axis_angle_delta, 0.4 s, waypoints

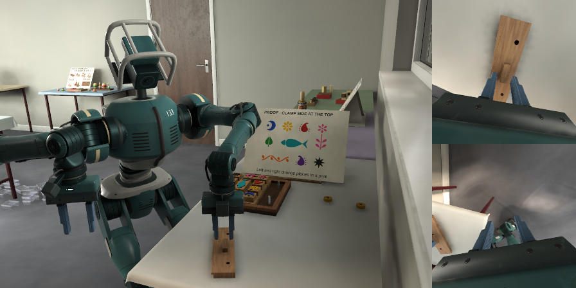R 430 -371 168, -1 0 -100, -50 -87 1, 46. L 531 -25 60, -1 -1 -100, 62 78 -1, 30. Base. Camera 1231 -543 580, -78 56 -29, 60 80 -4

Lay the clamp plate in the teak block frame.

right position: 0.0 0.0 0.0
left position: 0.1 0.4 -2.7; rotation: -0.10 -0.34 0.93 0.5
base: 0.0 0.0 0.0
